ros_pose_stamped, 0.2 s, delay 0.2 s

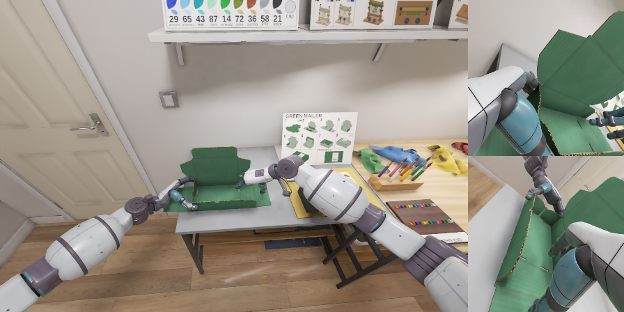R 641 -120 853, 23 9 -97, 23 96 15, 70, tips 21 -4 154, 22 120 156, 9 54 92. L 642 135 847, -2 -94 -34, -100 1 2, 119, tips 21 20 147, 31 -139 146, 7 -140 149. Base. Camera 149 -6 1523, 74 -6 -67, -8 -100 0
right_pose: {position: {x: 0.6413, y: -0.1199, z: 0.8526}, orientation: {x: 0.122, y: 0.985, z: 0.061, w: 0.108}}
right_gripper: {position: 0.0704}
right_thumb: {thumb_x: 0.0213, thumb_y: -0.0035, thumb_z: 0.1536}
right_index: {index_x: 0.0215, index_y: 0.1202, index_z: 0.1556}
right_middle: {middle_x: 0.0085, middle_y: 0.0544, middle_z: 0.0924}
left_pose: {position: {x: 0.6422, y: 0.1347, z: 0.8468}, orientation: {x: 0.582, y: -0.578, z: 0.396, w: 0.414}}
left_gripper: {position: 0.1190}
left_thumb: {thumb_x: 0.0208, thumb_y: 0.0199, thumb_z: 0.1469}
left_index: {index_x: 0.0306, index_y: -0.1388, index_z: 0.1458}
left_middle: {middle_x: 0.0066, middle_y: -0.1397, middle_z: 0.1488}
base: {forward: 0.0000, left: 0.0000, turn_left: 0.000}

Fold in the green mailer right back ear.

right_pose: {position: {x: 0.6671, y: -0.2199, z: 0.8550}, orientation: {x: 0.200, y: 0.975, z: 0.091, w: 0.033}}
right_gripper: {position: 0.0620}
right_thumb: {thumb_x: 0.0212, thumb_y: 0.0021, thumb_z: 0.1535}
right_index: {index_x: 0.0216, index_y: 0.1154, index_z: 0.1548}
right_middle: {middle_x: 0.0085, middle_y: 0.0542, middle_z: 0.0935}
left_pose: {position: {x: 0.6769, y: 0.0970, z: 0.8441}, orientation: {x: 0.580, y: -0.580, z: 0.394, w: 0.415}}
left_thumb: {thumb_x: 0.0200, thumb_y: 0.0127, thumb_z: 0.1487}
left_index: {index_x: 0.0298, index_y: -0.1337, index_z: 0.1476}
left_middle: {middle_x: 0.0052, middle_y: -0.1340, middle_z: 0.1498}
base: {forward: 0.0001, left: -0.0001, turn_left: 0.000}
